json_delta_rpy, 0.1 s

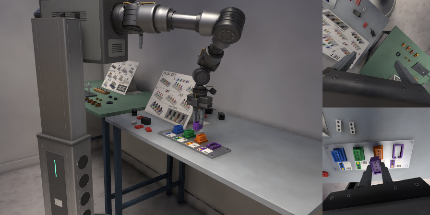R 232 -496 114, 0 0 -100, -24 -97 0, 25. L 524 60 424, 0 0 -100, 0 100 0, 110. Base. Camera -931 -901 503, 86 44 -26, 46 -89 2

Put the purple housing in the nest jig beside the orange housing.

{"right": {"position": {"x": -5.4, "y": -20.3, "z": -6.5}, "rotation": {"roll": 0.4, "pitch": 0.0, "yaw": -2.4}, "grip": 0.00}}
